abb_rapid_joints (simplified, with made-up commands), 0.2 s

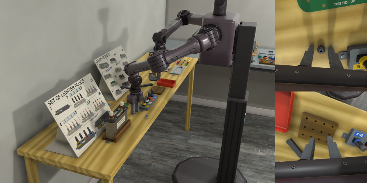R joints 91 31 -112 103 -69 -4 137, 439 -116 907, 0 0 -100, -40 92 0, 28. L joints 66 49 -94 88 -67 -15 113, 464 259 814, 0 0 -100, -23 -97 0, 32. Torso joints 795. Base. Camera -160 1788 1661, 34 -85 -40, -93 -37 1
T_ROB_R: MoveAbsJ [91.4,31.4,-111.7,102.7,-69.1,-3.6,137.1], v10, fine, tool0;
T_ROB_R: g_MoveTo 28.3;
T_ROB_L: MoveAbsJ [66.2,48.6,-93.8,87.6,-67.2,-14.9,113.4], v10, fine, tool0;
T_ROB_L: g_MoveTo 31.9;
Set_torso [795.5];
Set_base [0.0,0.0,0.0];

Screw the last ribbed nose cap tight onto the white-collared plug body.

T_ROB_L: MoveAbsJ [66.2,48.5,-93.8,87.5,-67.2,-14.8,113.3], v10, fine, tool0;
T_ROB_L: g_MoveTo 13.9;
Set_base [0.1,-0.2,0.0];
